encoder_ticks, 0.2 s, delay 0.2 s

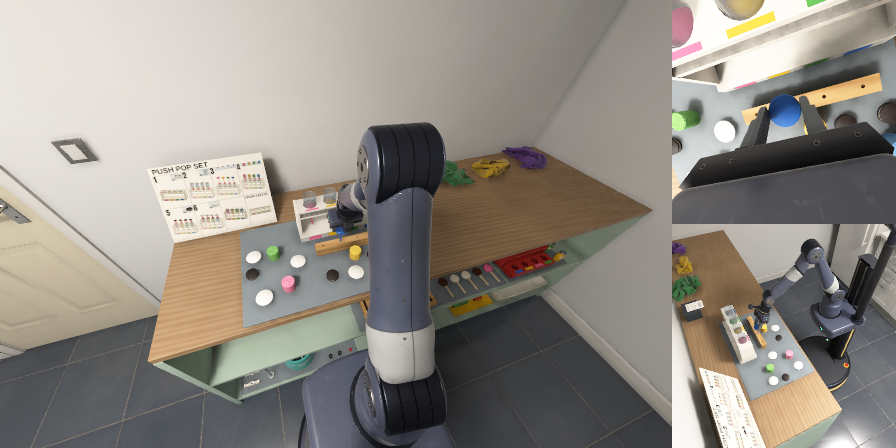R joints 7 37 94 8 26 -15, 574 -54 129, 40 1 -92, 1 -100 0, 44. Torso joints 576. Base. Head -17 46. Camera 19 130 744, 67 -20 -72, -28 -96 0
2133,2470,3122,2137,2339,1882,44,576,0,0,2048,1860,2568

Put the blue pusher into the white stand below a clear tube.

2153,2398,3045,2122,2488,1886,40,576,0,0,2048,1860,2567
